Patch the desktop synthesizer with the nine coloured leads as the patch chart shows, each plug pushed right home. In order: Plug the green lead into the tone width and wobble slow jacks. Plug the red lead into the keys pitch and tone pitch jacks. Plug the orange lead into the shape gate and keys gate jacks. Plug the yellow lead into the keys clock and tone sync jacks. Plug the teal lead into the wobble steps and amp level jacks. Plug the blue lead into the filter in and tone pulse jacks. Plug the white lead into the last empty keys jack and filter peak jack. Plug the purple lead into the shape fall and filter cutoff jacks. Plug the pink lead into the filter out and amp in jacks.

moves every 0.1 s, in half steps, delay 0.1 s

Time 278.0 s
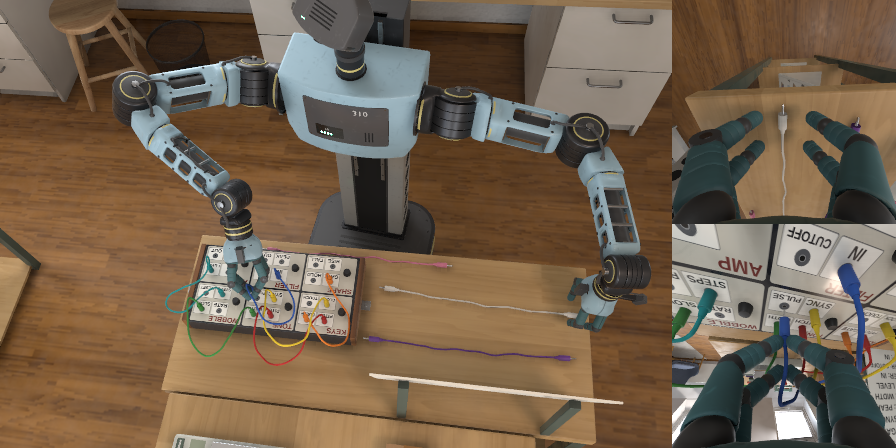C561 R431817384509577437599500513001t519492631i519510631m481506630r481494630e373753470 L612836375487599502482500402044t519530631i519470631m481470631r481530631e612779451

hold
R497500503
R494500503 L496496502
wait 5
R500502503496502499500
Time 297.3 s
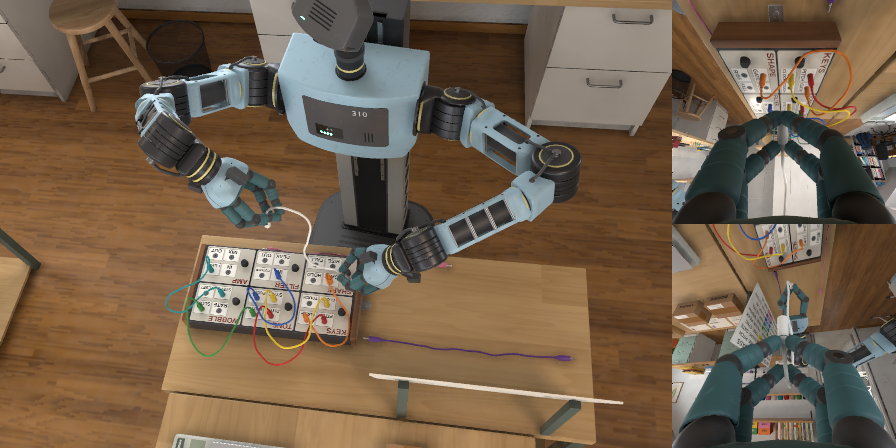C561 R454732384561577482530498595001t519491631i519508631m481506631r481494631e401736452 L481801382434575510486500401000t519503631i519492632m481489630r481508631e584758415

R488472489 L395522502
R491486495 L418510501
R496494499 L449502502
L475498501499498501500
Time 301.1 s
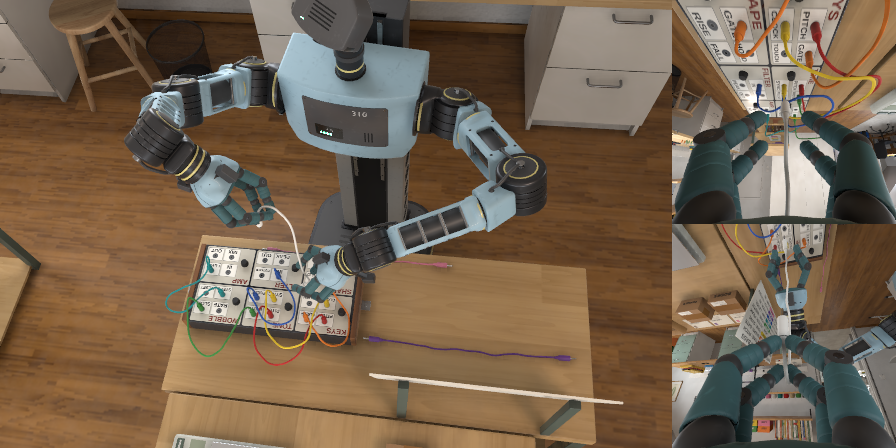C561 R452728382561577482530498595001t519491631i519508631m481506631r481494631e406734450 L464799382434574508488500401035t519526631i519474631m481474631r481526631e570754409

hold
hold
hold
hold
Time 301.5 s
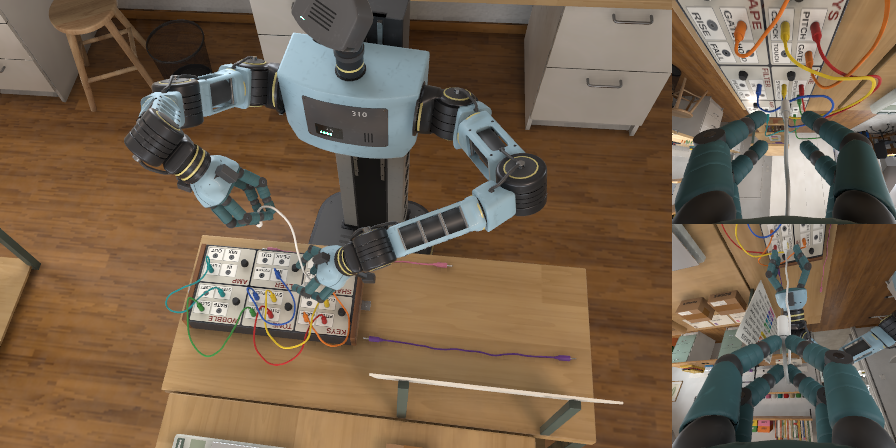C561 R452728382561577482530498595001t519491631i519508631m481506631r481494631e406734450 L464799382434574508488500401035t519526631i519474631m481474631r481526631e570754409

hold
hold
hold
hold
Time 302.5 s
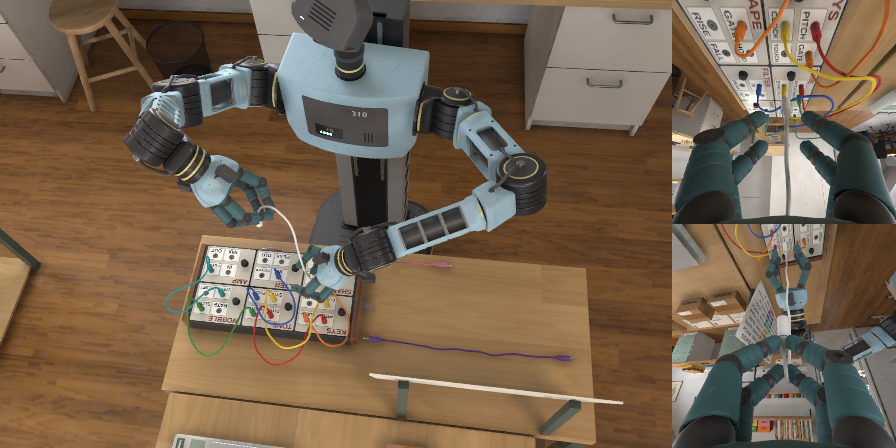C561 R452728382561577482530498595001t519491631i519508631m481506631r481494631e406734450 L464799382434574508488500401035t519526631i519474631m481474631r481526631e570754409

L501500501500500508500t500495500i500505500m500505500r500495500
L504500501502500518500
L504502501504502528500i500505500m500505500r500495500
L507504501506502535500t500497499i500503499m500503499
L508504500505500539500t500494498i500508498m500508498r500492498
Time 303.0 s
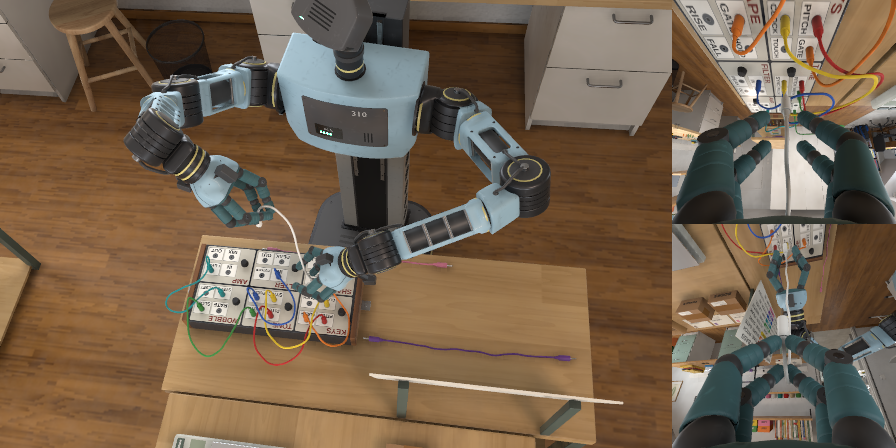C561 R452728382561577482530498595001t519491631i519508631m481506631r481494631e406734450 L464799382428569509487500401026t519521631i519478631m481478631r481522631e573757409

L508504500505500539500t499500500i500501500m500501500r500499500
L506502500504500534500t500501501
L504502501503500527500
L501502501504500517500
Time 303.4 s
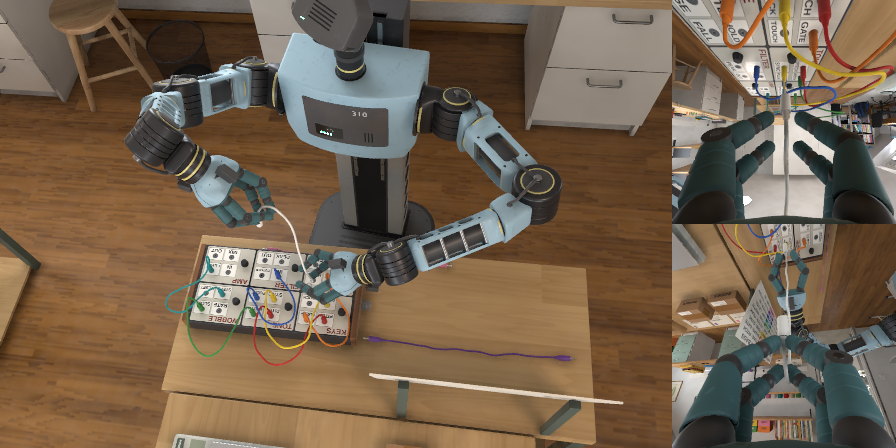C561 R453728382561577482530498595001t519491631i519508631m481506631r481494631e406734450 L465799382414550511487500401022t519519631i519481631m481481631r481519631e581768411

hold
hold
hold
hold
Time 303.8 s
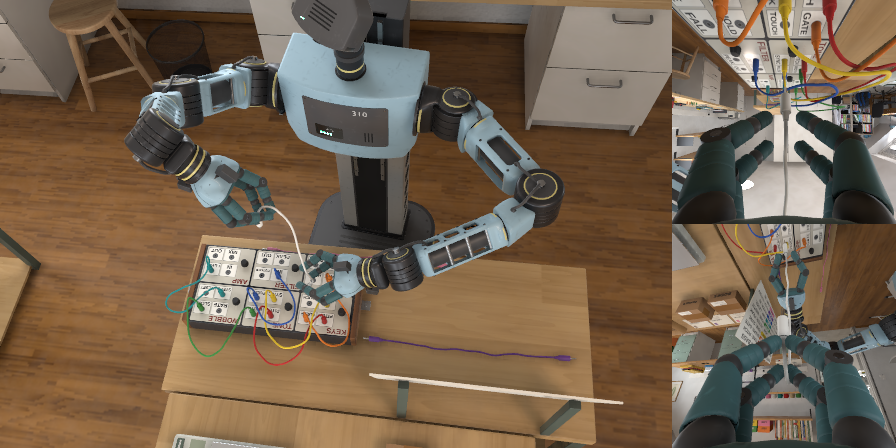C561 R453728382561577482530498595001t519491631i519508631m481506631r481494631e406734450 L465799382412545512487500401023t519520631i519480631m481481631r481520631e581770411

L501500501499500501500t500494499i500505500m500504500r500496500
hold
L501500501t500495500m500504500r500496500
L501500501t500496500i500505500m500504500r500496500
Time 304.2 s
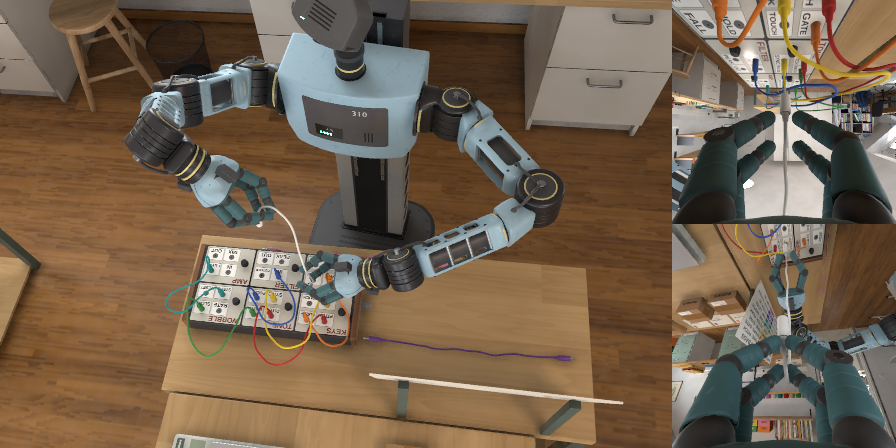C561 R453728382561577482530498595001t519491631i519508631m481506631r481494631e406734450 L465799382411545512487500401015t519515631i519484631m481483631r481517631e581771411

Lt500496500i500505500m500504500r500496500
Lt500495500i500505500m500504500r500496500
Lt500496500i500505500m500504500r500496500
Lt500496500i500505500m500504500r500496500
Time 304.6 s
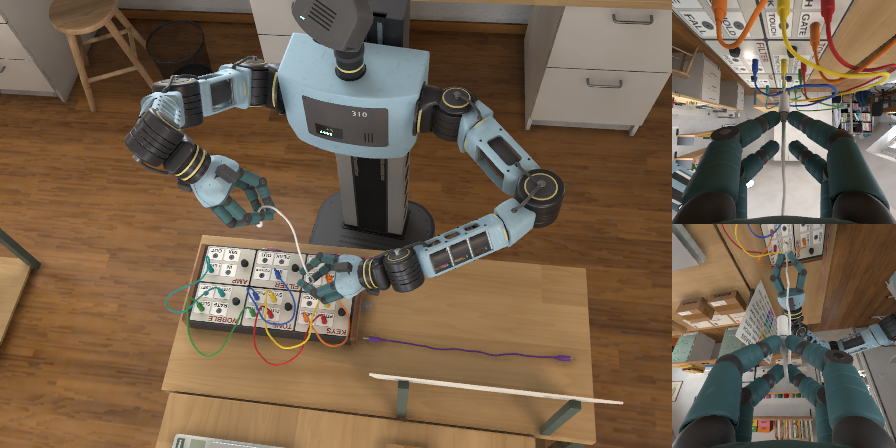C561 R453728382561577482530498595001t519491631i519508631m481506631r481494631e406734450 L465799382411545512487500401005t519510631i519489631m481488631r481513631e582771411

Lt500501500i500500499m500504500r500496500
Li500500499m500504500r500496500
Lm500504500r500496500
Lm500504500r500496500
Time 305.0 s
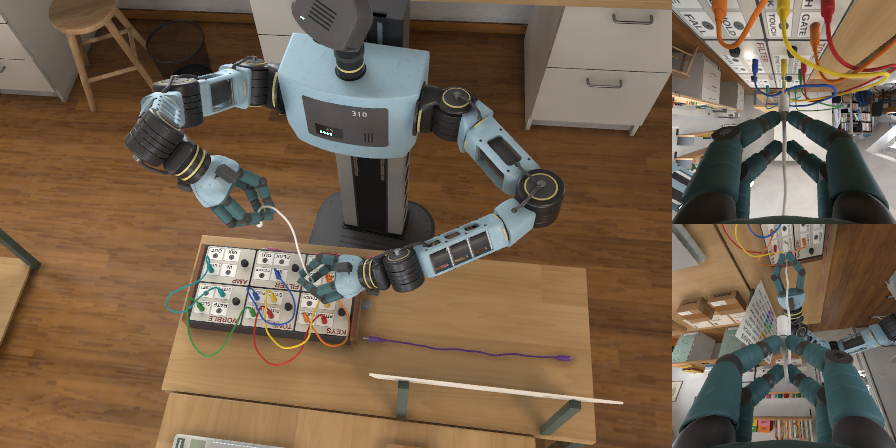C561 R453728382561577482530498595001t519491631i519508631m481506631r481494631e406734450 L465799382411545512487500401006t519511631i519489631m481492631r481508631e582771411

Lt500497499i500504499m500503499r500497499
Lt500493497i500509496m500507496r500493496
Lt500490496i500514494m500512493r500488493
hold
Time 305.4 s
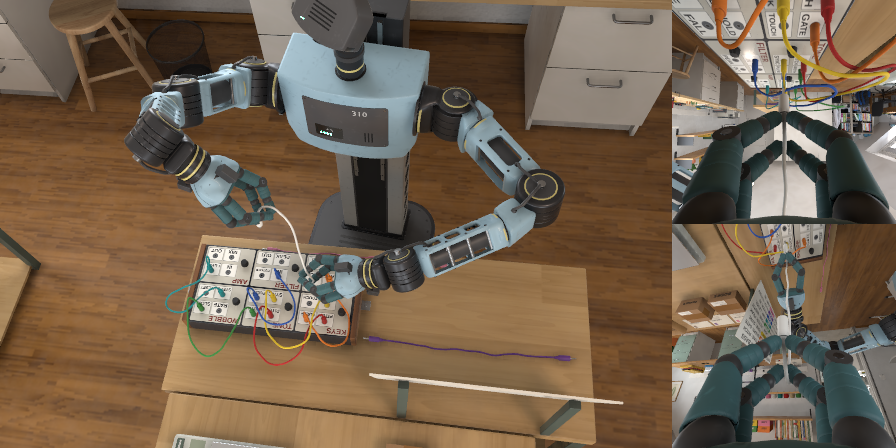C561 R453728382561577482530498595001t519491631i519508631m481506631r481494631e406734450 L465799382411545512487500401002t519509631i519491630m481494630r481506630e582771411

Li500512495m500511495r500489495
hold
hold
R498518511500502500500 L497502503500494494500
R495540520500504500500 L494504503499488489500
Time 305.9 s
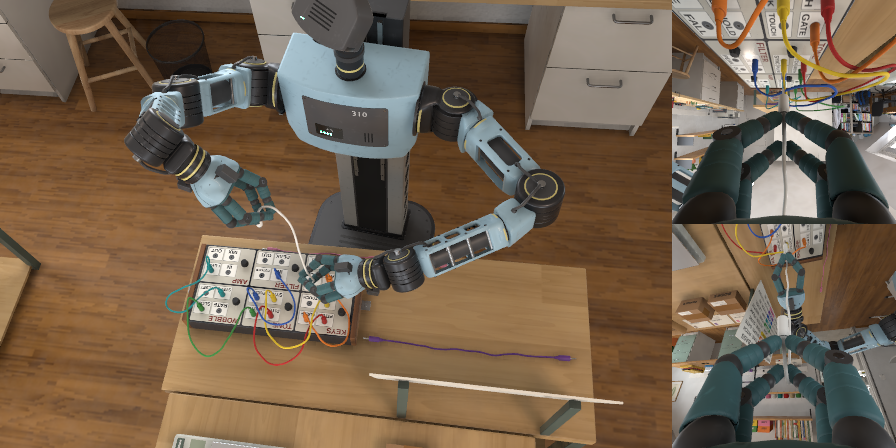C561 R453729382561577482530498595001t519491631i519508631m481506631r481494631e405734451 L465800382412545511487500401002t519509630i519491630m481494630r481506630e582771411

R490568532500508500500 L490508505501480482500
R486590542500510500500e400548542 L486510506502476477500
R487606547500512500500e399552551 L485512505503472473500
R487616553501512499500e406556555 L485512505503470470500
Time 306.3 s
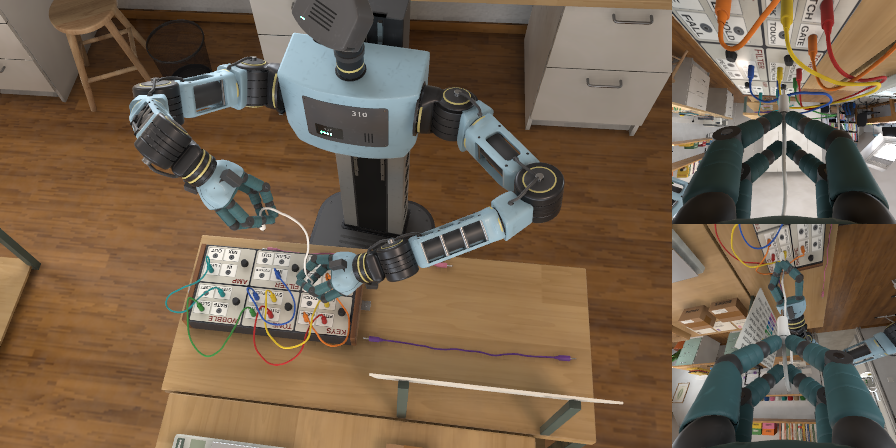C561 R451739386560577479534499594001t519491631i519508631m481506631r481494631e393739454 L464801382415553503498501400001t519509630i519491630m481495630r481506630e580765411

R487622553501512499500e415558558 L486514503501468469500e448398507
R487622553501512499500e426556560 L486514503501468469500
R487624553500512500500 L486514503501466469500
R488624554501514501500 L486514503503466467500
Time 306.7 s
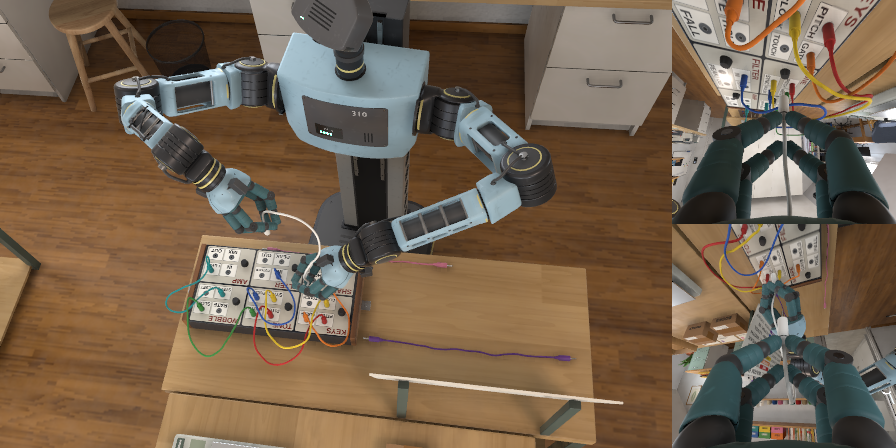C561 R449762395559576474542499591001t519491631i519508631m481506631r481494631e376750467 L461805382428568488518502402001t519509630i519491630m481494630r481506630e570746413

R490624553501514501500 L487514502503466467500
R490620553503514500500 L487518502501468469500
R491610549501512499500e466542558 L492532500500474476500
R491598543501510499500 L494548500499482483500
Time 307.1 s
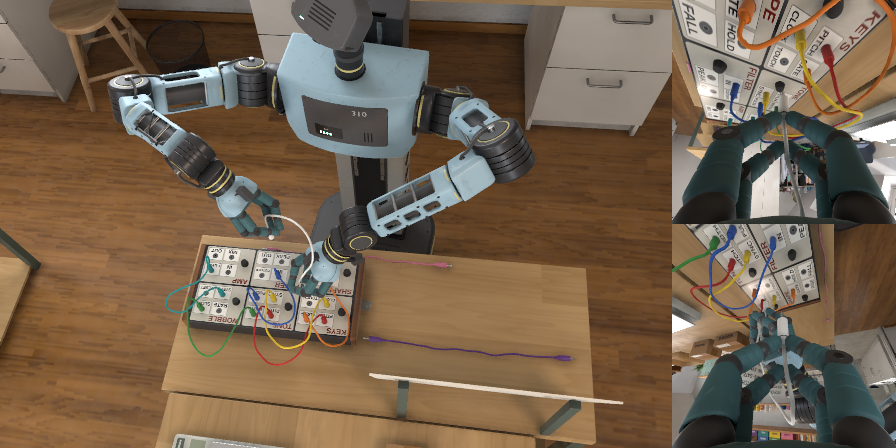C561 R447780402557577470549498587001t519491631i519508631m481506631r481494631e370757474 L459807382442579479533499406001t519509630i519491630m481494630r481506630e560735416

R495580536500508500500 L499554501e452496497
R497562527501506501500 L501552501e471512487
R501538517 L503536503e488516486
hold
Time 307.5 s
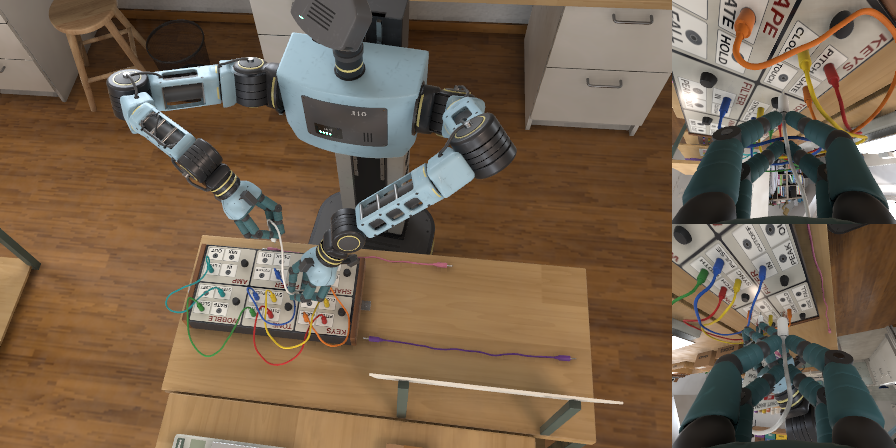C561 R446793408555576467553498585001t519491630i519508631m481506631r481494631e366763483 L458817381448582476539497408001t519509630i519491630m481494630r481506630e550733416

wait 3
R501498501
hold
R503498500
R503498500 L503500500
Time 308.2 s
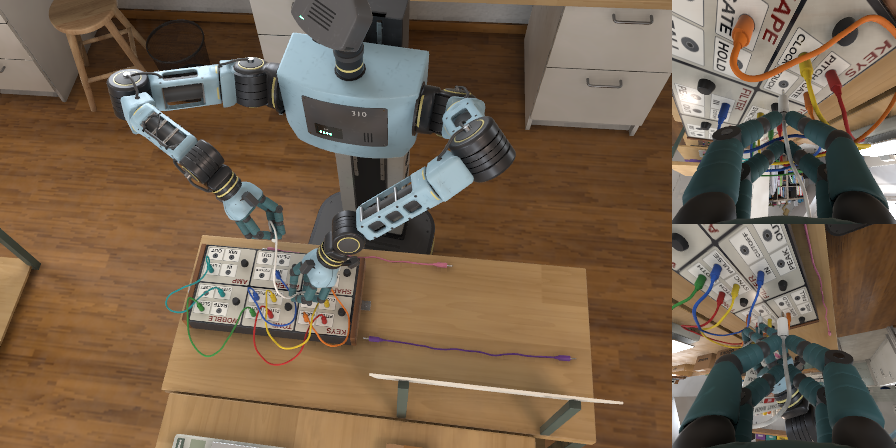C561 R446794408555577467553498585001t519491630i519508631m481506631r481494631e365764483 L459818381448582476539497408001t519509630i519491630m481494630r481506630e550734415

R503498500
hold
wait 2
L502502504501500496500
L502506504502500491500
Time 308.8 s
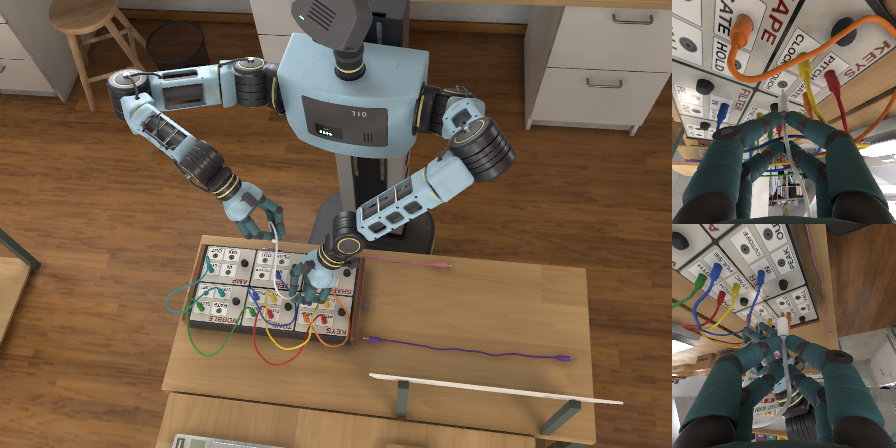C561 R446794408555577467553498585001t519491630i519508631m481506631r481494631e366763483 L459818381448582476539497408001t519509630i519491630m481494630r481506630e550734415

L502512504
L501514501e495514487
L501510501e498512490
Le501510493
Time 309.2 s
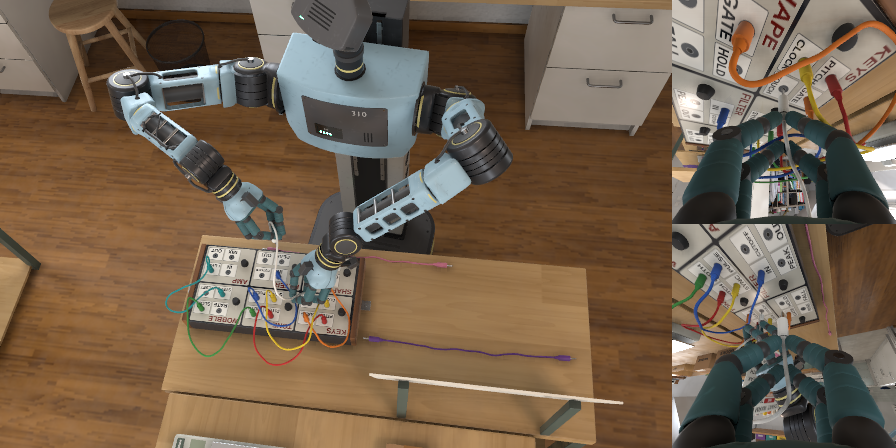C561 R446794408555577467553498585001t519491630i519508631m481506631r481494631e366763483 L459819382451584477538497408001t519509630i519491630m481495630r481506630e549735414

hold
hold
hold
L501508501
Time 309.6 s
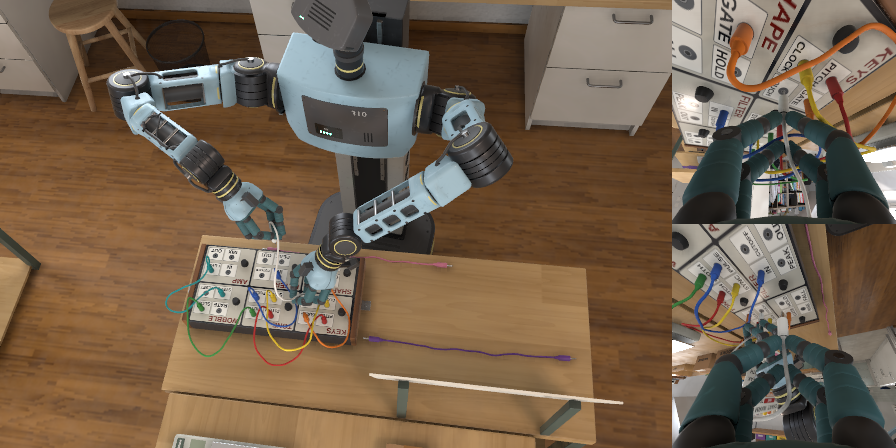C561 R446794408555577467553498585001t519491630i519508631m481506631r481494631e366763483 L459820382451584477538497408001t519509630i519491630m481495630r481506630e549736414

L501514501e498514490
L501522501e499520486
L501526501e499524483
L500528500e498524485
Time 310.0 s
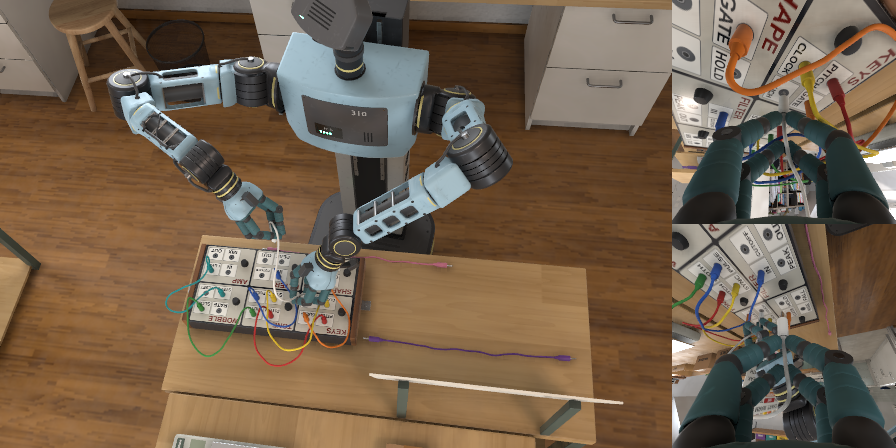C561 R446794408555577467553498585001t519491630i519508631m481506631r481494631e366763483 L459821382451584477538497408001t519509630i519491630m481495630r481506630e549737413

L501530501e497524486
hold
hold
Lt500495499i500507498m500506498r500494498
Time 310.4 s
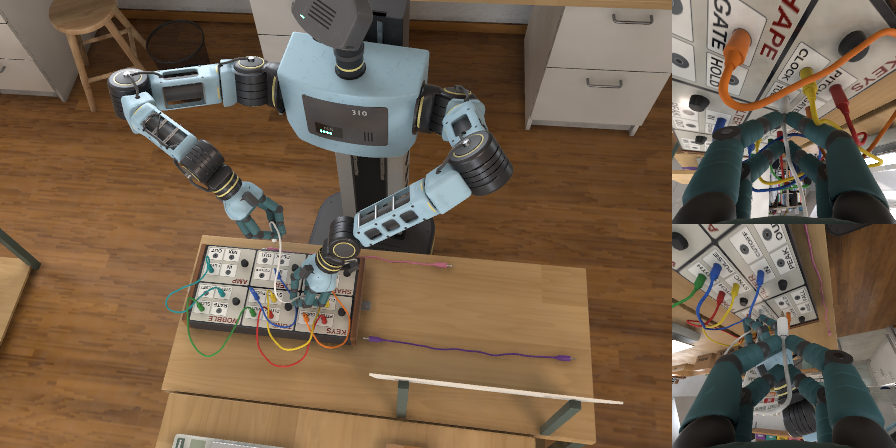C561 R446794408555577467553498585001t519491630i519508631m481506631r481494631e366764482 L459824382451584476538496408001t518509630i519492630m481495630r481506630e550740411

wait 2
L501506501t501497499i500504499m500503498r500496498
L504494504500500500500t501506501i500494501m500492500r500507500
L510476507t501517500i500483501m500480500r500519500
R501500501 L520452510t500519501i500479501m500477501r500523501
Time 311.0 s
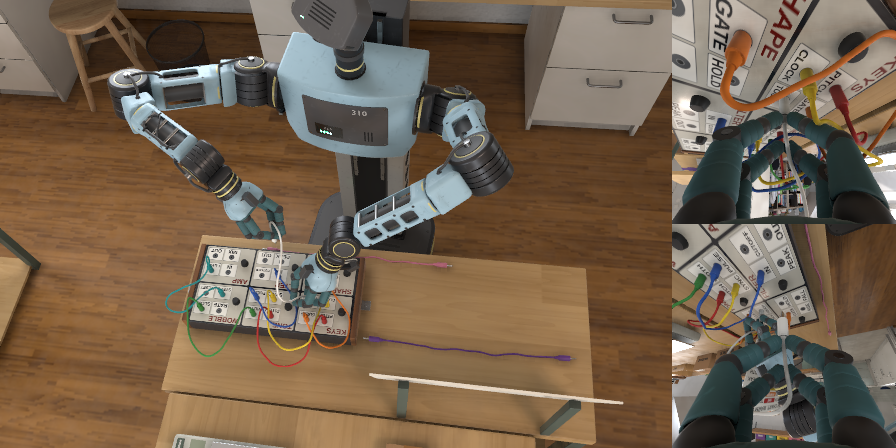C561 R446794408555577467553498585001t519491630i519508631m481506631r481494631e366764482 L459824382452584477538496408004t518511631i519491630m481493630r481507631e550740411

R503516503 L533420517t500517499r500518500
R504536504 L542400525t500512499
R503560503 L544382523500500500500t500505500
R503578500 L536372520t500499501
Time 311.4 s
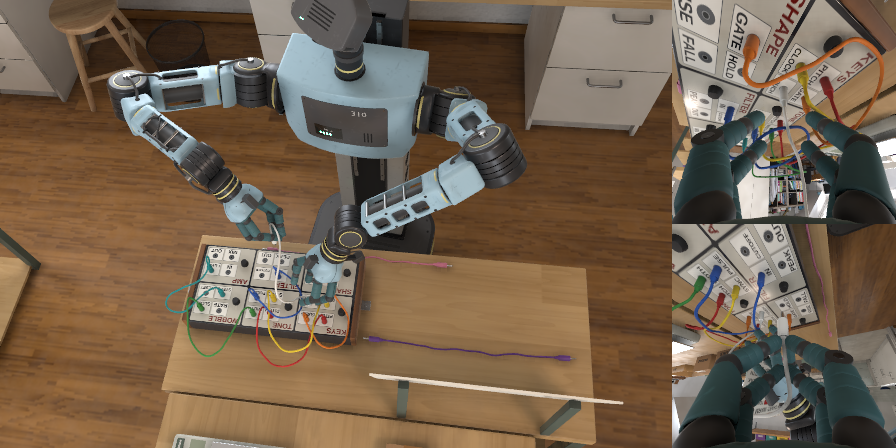C561 R446796408555577467553498585001t519491630i519508631m481506631r481494631e365764483 L463813384451584476539496408044t519531631i519471631m481472631r481529631e558736415

R501586501 L530368511
R501586501 L531376504501502499500t500497500
R500572503e499516499 L552400493503506494500
R502558504 L578430482502510491500
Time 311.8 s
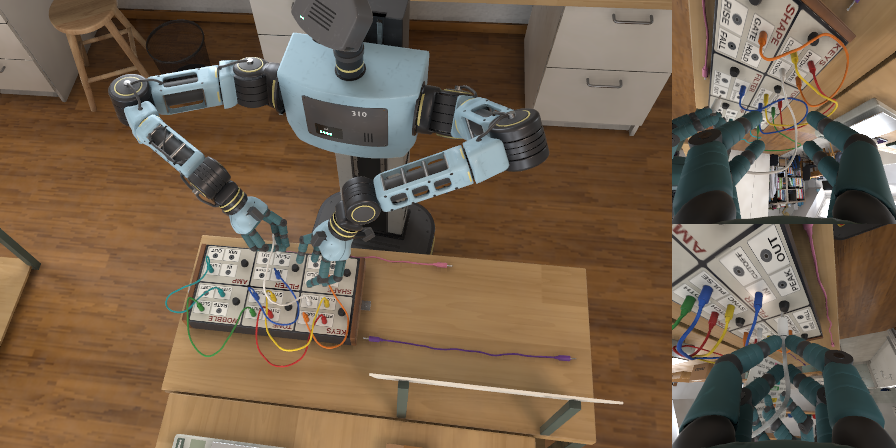C561 R446810408555577467553498585001t519491630i519508631m481506631r481494631e365769483 L468793386451584476539496408045t519531631i519470631m481470631r481530631e568733420

R503536503 L609462472502514489500
L627484467504516487500
L637502465502516486500e577546522
R501500501 L638514464504516484500e570548524
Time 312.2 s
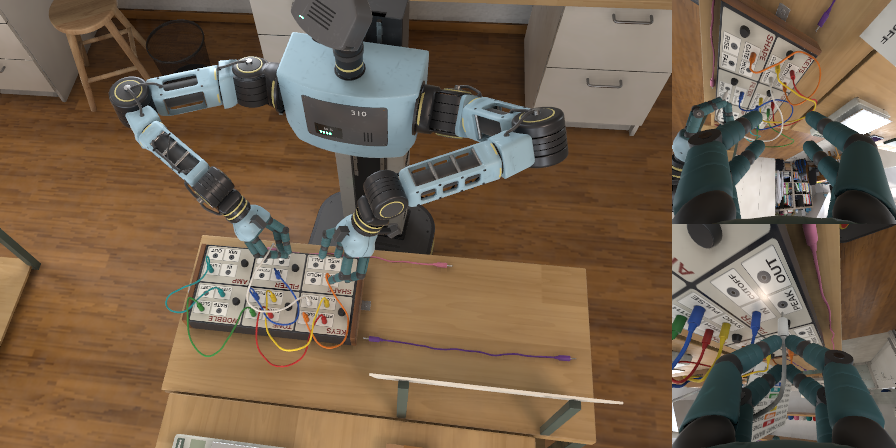C561 R446817408555577467553498585001t519491630i519508631m481506631r481494631e365770483 L483784382454587480532495406044t519530631i519470631m481470631r481530631e579737423

L638526464504516484500e565548524
L637536465504516484500e558552523
L636544464504514484500e553554522
L634548465504514484500e546552520
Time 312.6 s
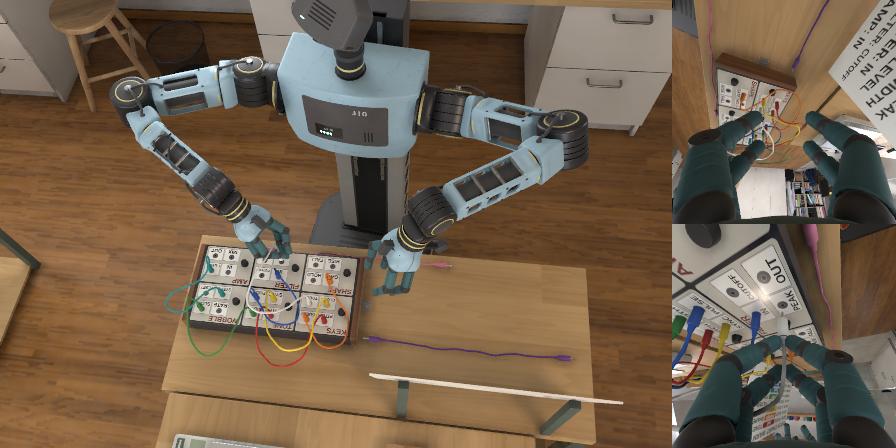C561 R446817408555577467553498585001t519491630i519508631m481506631r481494631e365770483 L506787376459590485523495403044t519530631i519470631m481470631r481530631e591746427

L634550465504514484500e542560516
L634550465504516484500e536554517
L636550467504516484500e529548516
L637550465504516484500e522536515
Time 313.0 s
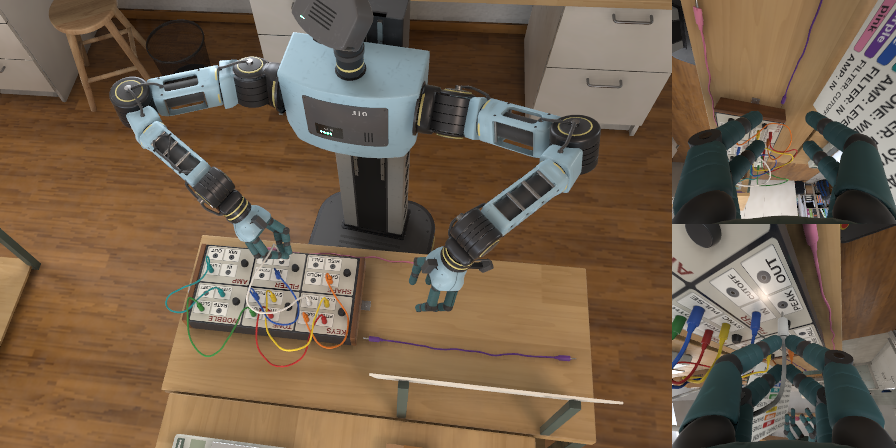C561 R446817408555577467553498585001t519491630i519508631m481506631r481494631e365770483 L530796369466593491514495401044t519530631i519470631m481470631r481530631e600757432

L634550465504516484500
L634550465502514483500
L634548465502514483500
L636548467502514483500
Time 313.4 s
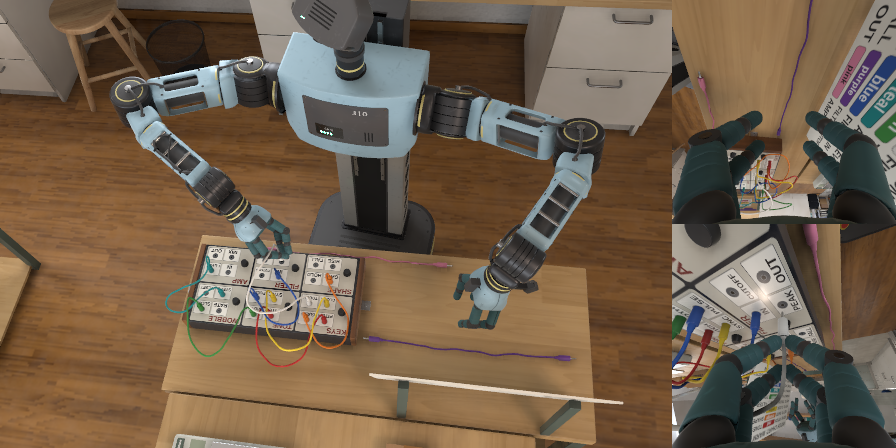C561 R446817408555577467553498585001t519491630i519508631m481506631r481494631e365770483 L550803364471596495505496400044t519530631i519470631m481470631r481530631e602761433

L636548467504516484500
L633550467502516486500
L634550465501516484500
L633550467501514484500
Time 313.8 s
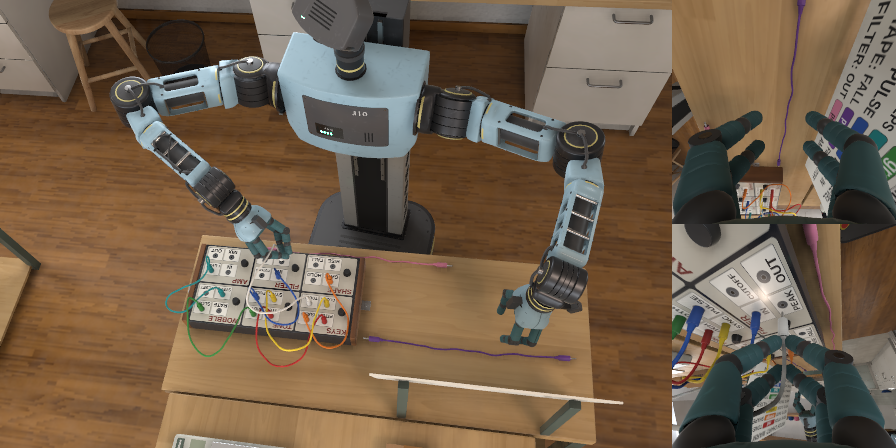C561 R446817408555577467553498585001t519491630i519508631m481506631r481494631e365770483 L572811358478598499496498400044t519530631i519470631m481470631r481530631e603764433

L623554472501512484500
L609562475501510487500
L590574482501508490500
L572580487
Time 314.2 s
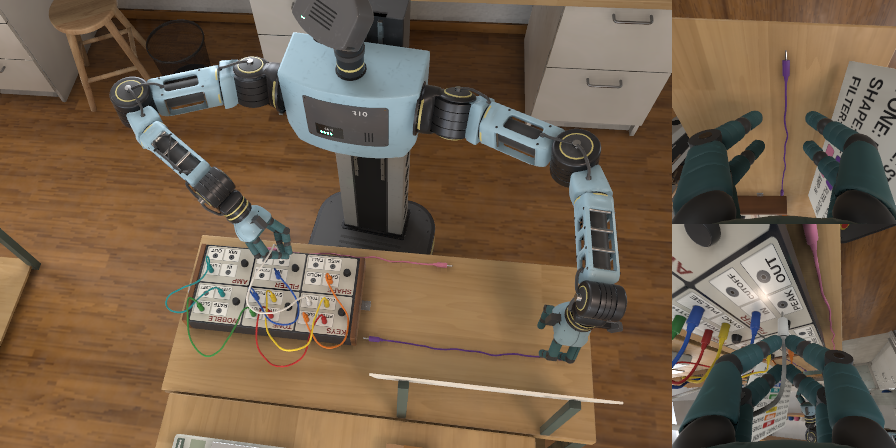C561 R446817408555577467553498585001t519491630i519508631m481506631r481494631e365770483 L594822353485599501488500401044t519530631i519470631m481470631r481530631e600766428

L552576493
L538562497
L523540499
hold
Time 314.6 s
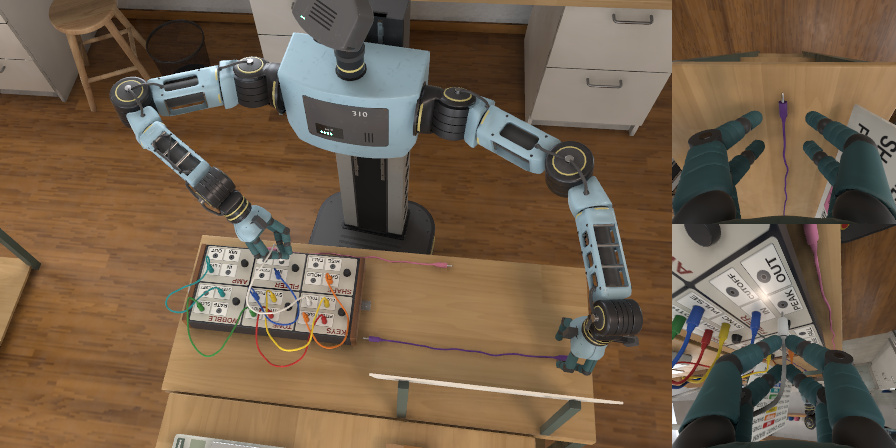C561 R446817408555577467553498585001t519491630i519508631m481506631r481494631e365770483 L602833351487599502487501401044t519530631i519470631m481470631r481530631e598769426

hold
hold
hold
hold
hold
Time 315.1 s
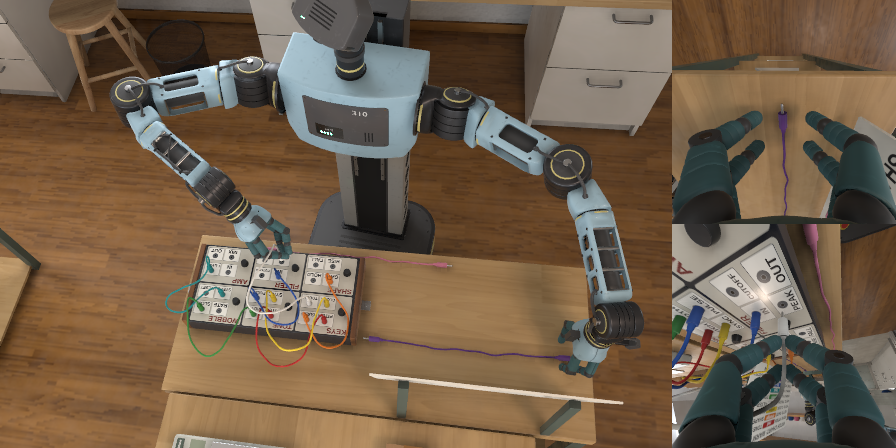C561 R446817408555577467553498585001t519491630i519509631m481506631r481494631e365770483 L604835351488599502487500401044t519530631i519470631m481470631r481530631e598770425

R497500503 L497498503
hold
L496496504
hold
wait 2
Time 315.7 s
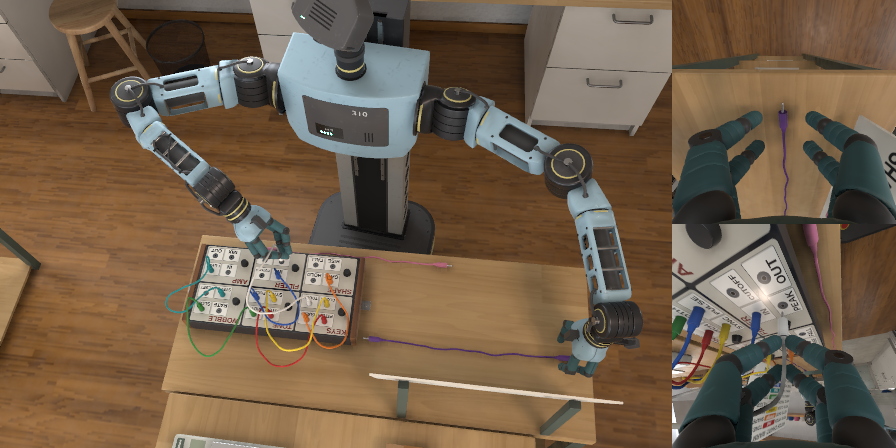C561 R446817408555577467553498585001t519491630i519509631m481506631r481494631e365770483 L603835351488599502487500401044t519530631i519470631m481470631r481530631e598770425

R499500504502500504500
R499502504503500506500
R499504504505500507500
R499506501505502507500
R499510501
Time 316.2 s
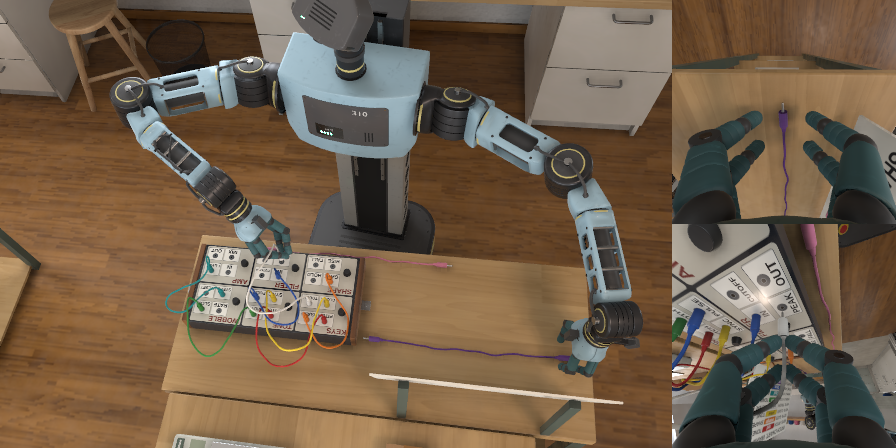C561 R446818408553579469553498585001t519491630i519509631m481506631r481494631e365770481 L603835351488599502487500401044t519530631i519470631m481470631r481530631e598770425

R499512501503500503500
R500510503
hold
hold
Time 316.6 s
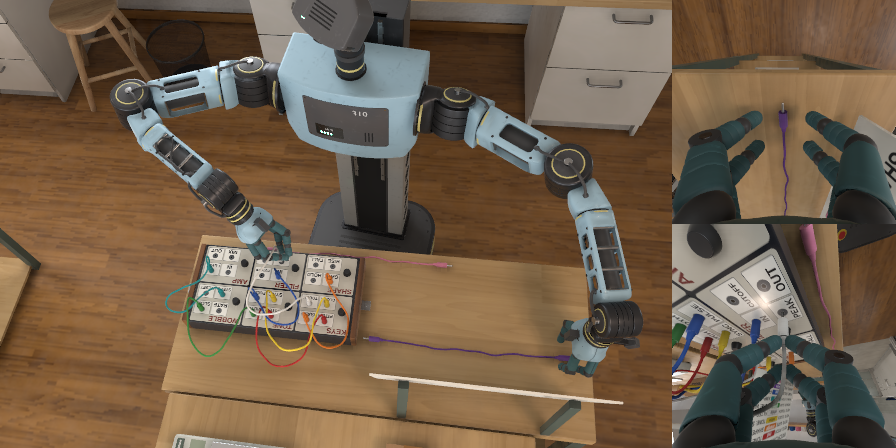C561 R446820408551580470554497584001t519491630i519509631m481506631r481494631e365770480 L603835351488599502487500401044t519530631i519470631m481470631r481530631e598770425

hold
Lt500497501i500502501
Lt500497502
Lt500497501
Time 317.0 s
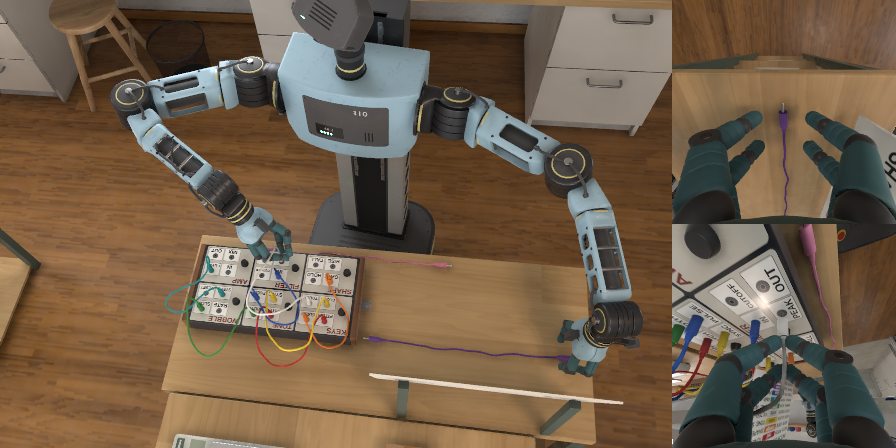C561 R446820408551580470554497584001t519491630i519509631m481506631r481494631e365770480 L603835351488599502487500401042t519529632i519470632m481470631r481530631e598770425

Lt500495500i500503500
Lt500494500i500504500
Lt500494500i500504500
Lt500494500i500504500
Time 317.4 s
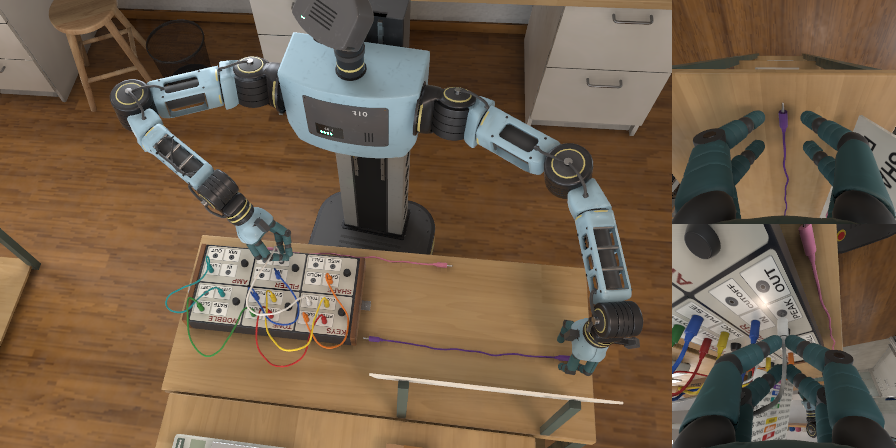C561 R446820408551580470554497584001t519491630i519509631m481506631r481494631e365770480 L603835351488599502487500401035t519524632i519473632m481470631r481530631e598770425

Lt500494500i500504500
Lt500494499i500504500
Lt500494499i500504500
Lt500493499i500504500
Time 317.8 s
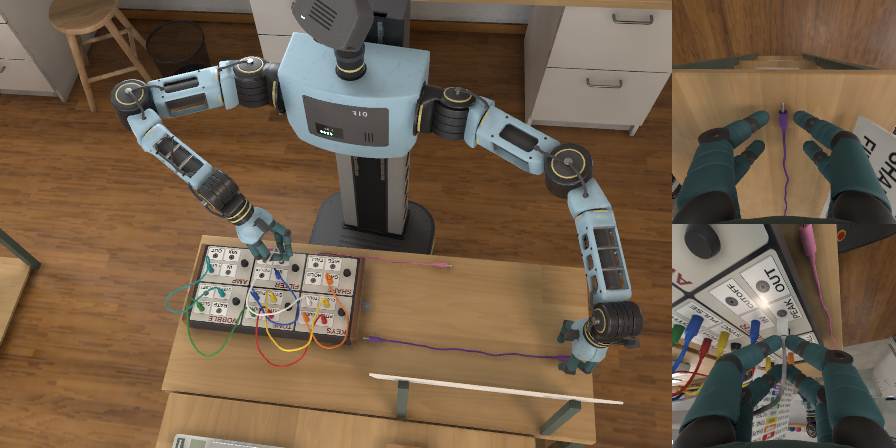C561 R446820408551580470554497584001t519491630i519509631m481506631r481494631e365770480 L603835351488599502487500401021t519516632i519478632m481470631r481530631e598770425

Lt500494499i500504500
Lt500494498i500504499
Lt500495499i500505499
R497504503 L500506503500498500500t500496500i500507499m500506499r500495500
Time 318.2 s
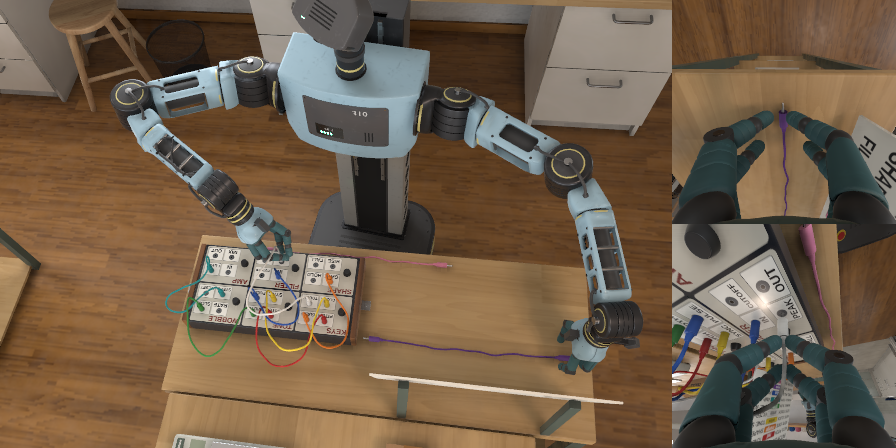C561 R446820408551580470554497584001t519491630i519509631m481506631r481494631e365770480 L603835351488599502487500401011t519509631i519482632m481470631r481530631e598770425

R497512503 L502518504500492500500m500506500
R499518501 L502528507500490500500t500498501i500505500
R501524501 L502532507i500505500m500505500r500495500
R500526500 L499530504i500504500m500505500r500495500
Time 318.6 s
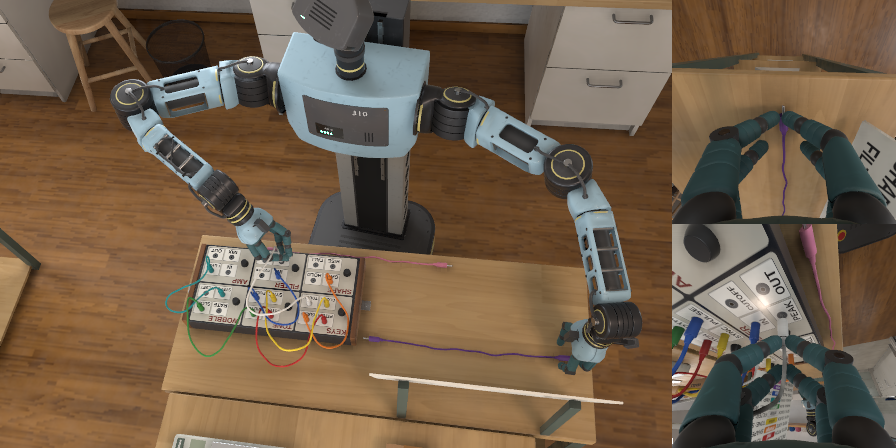C561 R446821408551580470554497584001t519491630i519509631m481506631r481494631e365771480 L604838352487599501491500400000t519505631i519489631m481475631r481526631e598771425

R500528500 L499524501i500505500m500505500
R500528500 L499516501i500505500m500505500r500496500
R500522500500500500500 Li500505500m500505500r500496500
Rt500507498i500487495m500489495r500510495 Lm500505500r500496500
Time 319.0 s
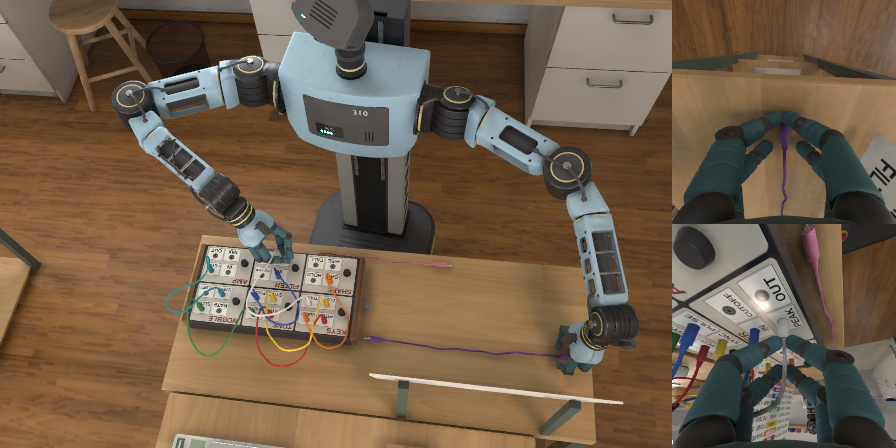C561 R446823408551580470554498584001t518491630i519509631m481506631r481494631e365771480 L604842352487599501491500400000t519505632i519492632m481481631r481521631e598772425

Rt501505499i500490497m500492497r500507497 Lm500505500r500496500
Li500501499m500505500r500496500
Lm500505500r500496501
Lm500505500r500496501
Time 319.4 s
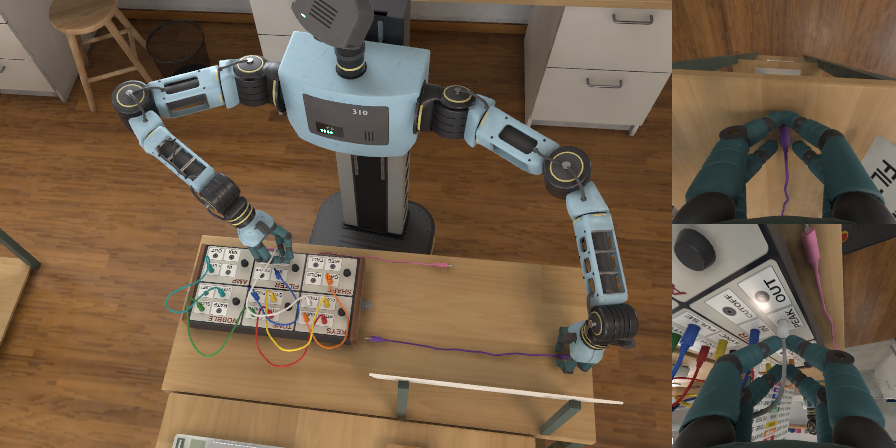C561 R446823408551580469554498584002t518491630i519509631m481506631r481494631e365771479 L604842352488599501491500400000t519504631i519494631m481487631r481516631e598772425

Lm500505500r500495500
Lm500505500r500494500
Lt500499500m500501499r500498499
Lt500496498i500506497m500506497r500494497
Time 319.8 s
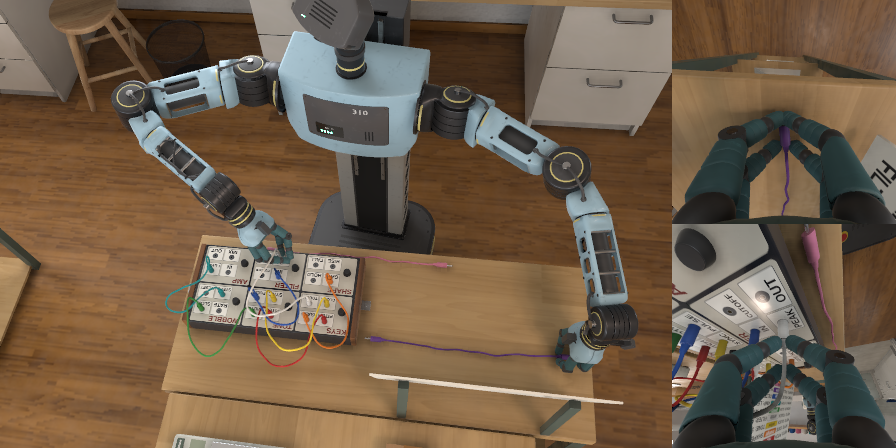C561 R446823408551581469554498584002t518491630i519509631m481506631r481494631e365771480 L604842352488599501491500400000t519504631i519494631m481490632r481513632e598772425

Lt500494497i500508496m500509495r500491495
Li500509496r500491496
R501516501i500491497m500493497 L499498501t500494497i500510496m500510496r500490496
R499506501t501499500i500498499m500500499r500500499 L501482501t500493497i500511495m500511496r500489496
